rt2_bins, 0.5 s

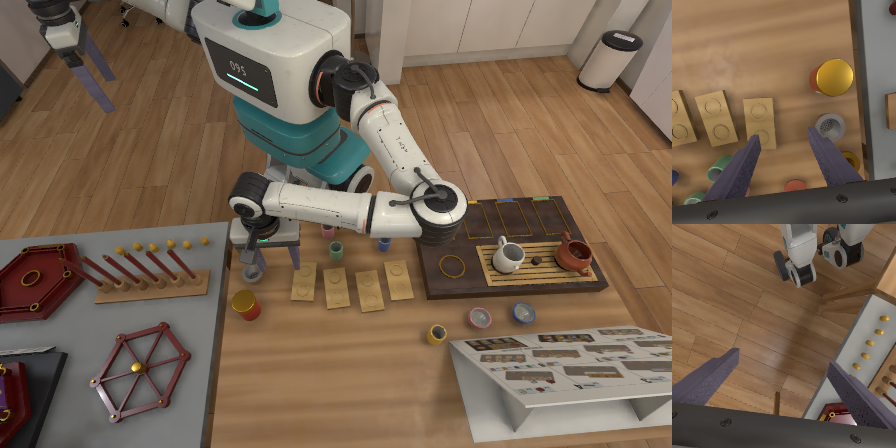R 325 -326 301, 0 0 -100, 51 86 0, 128. L 353 253 96, -1 1 -100, 66 -75 -1, 69. Base. Camera 525 590 783, -41 -37 -83, -63 78 -3

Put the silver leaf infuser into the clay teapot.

0 128 128 128 128 128 128 0 160 78 106 128 128 128 118 128 128 128
